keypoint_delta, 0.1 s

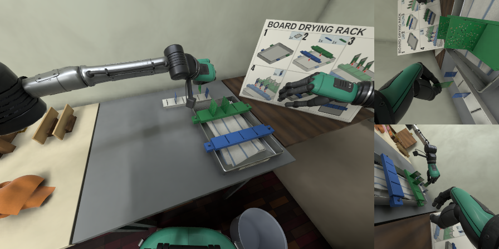R 326 264 329, -38 79 48, -77 -56 31, 20, tips 15 29 124, 23 64 125, 6 64 125, -10 40 66, -21 39 59. L 53 279 467, -13 71 69, -97 6 -24, 0, tips 15 -39 124, 17 -50 125, 7 -44 66, -10 -40 59, -21 -39 54. Base. Head 1 32. Camera 370, -1 76 65, 100 1 0

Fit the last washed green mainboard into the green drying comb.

R500500500504503498497498501t500500500i500500500m500500500r500500499l500500499 L517458487495500498504499500t504474488i504525486m500500498r500499499l500499499 B500500500
